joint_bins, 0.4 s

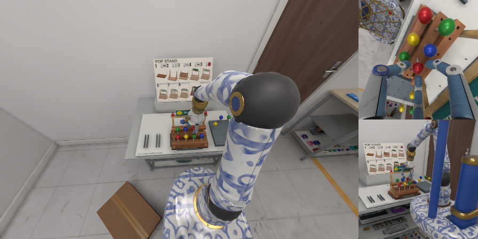R joints 5 11 9 121 1 46 4, 433 30 162, 3 4 -100, 100 0 3, 37, tips 0 -27 146, 24 13 146, -22 13 146. Torso joints 518. Base. Camera 17 146 738, 64 -4 -77, -7 -100 0

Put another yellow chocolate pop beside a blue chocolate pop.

135 117 125 107 130 161 112 67 128 128 128 127 128 128 128 128 128 128 128 128 128
